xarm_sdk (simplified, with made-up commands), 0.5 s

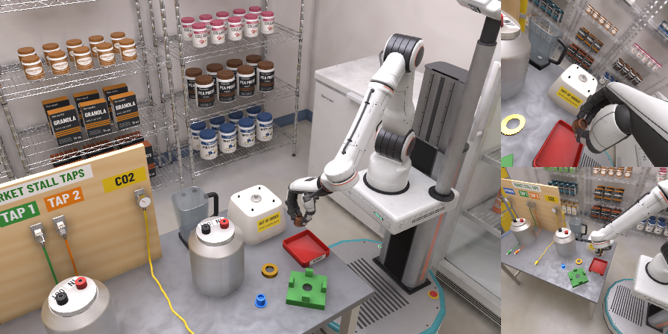R 457 11 144, 1 -2 -100, 8 -100 2, 18, tips 21 47 176, 34 87 178, 9 86 177, -14 60 80, -31 60 72. Base. Camera 1149 932 1120, -40 -73 -56, -88 48 0
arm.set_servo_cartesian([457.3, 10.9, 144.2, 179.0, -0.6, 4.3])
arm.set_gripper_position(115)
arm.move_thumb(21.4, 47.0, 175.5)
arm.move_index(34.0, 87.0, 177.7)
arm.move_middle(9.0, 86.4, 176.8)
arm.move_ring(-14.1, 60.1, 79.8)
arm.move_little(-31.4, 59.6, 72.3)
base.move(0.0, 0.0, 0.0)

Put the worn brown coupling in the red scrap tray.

arm.set_servo_cartesian([440.9, 48.9, 72.7, 179.8, -0.2, 4.4])
arm.set_gripper_position(22)
arm.move_thumb(23.0, 62.8, 170.8)
arm.move_index(32.6, 78.2, 175.2)
arm.move_middle(8.8, 79.5, 174.2)
arm.move_ring(-14.3, 60.5, 79.7)
arm.move_little(-30.9, 59.6, 72.2)
base.move(0.1, 0.1, 0.0)
